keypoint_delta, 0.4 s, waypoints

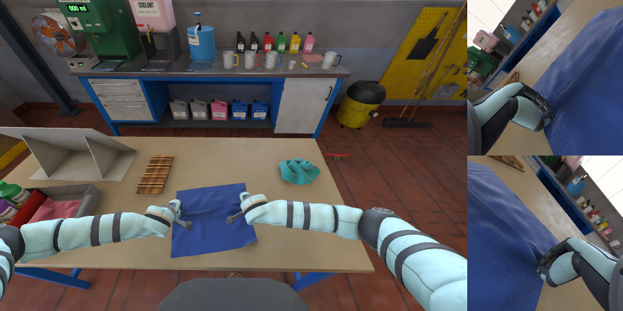R 41 644 329, 0 100 -1, -11 0 99, 0, tips 14 37 100, 17 48 103, 3 50 102. L -204 644 299, 0 100 0, 11 0 -99, 0, tips 14 -37 100, 17 -48 102, 4 -50 102. Base. Head 0 45. Camera 1504, 0 72 69, 100 0 0

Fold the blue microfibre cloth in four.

R501502499499499495498499504t502511496i500490498m500496500 L500502499t501488495i500510498m499504500 B500500500
